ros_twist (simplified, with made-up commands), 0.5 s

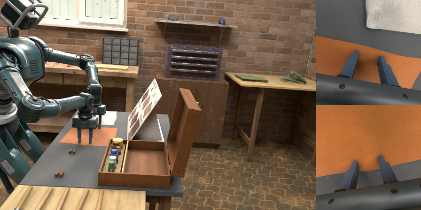R 391 -219 814, -1 0 -100, 99 -15 -1, 40. L 424 -11 814, 0 0 -100, 99 -16 0, 40. Base. Camera 521 -1559 1404, 15 95 -28, 99 -14 7

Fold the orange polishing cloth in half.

right_twist: {linear: {x: 0.000, y: 0.000, z: -0.008}, angular: {x: 0.00, y: -0.01, z: 0.00}}
right_gripper: {position: 0.035}
left_twist: {linear: {x: 0.000, y: 0.000, z: -0.001}, angular: {x: 0.00, y: 0.00, z: -0.02}}
left_gripper: {position: 0.034}
cmd_vel: {linear: {x: 0.000, y: 0.000}, angular: {z: 0.000}}
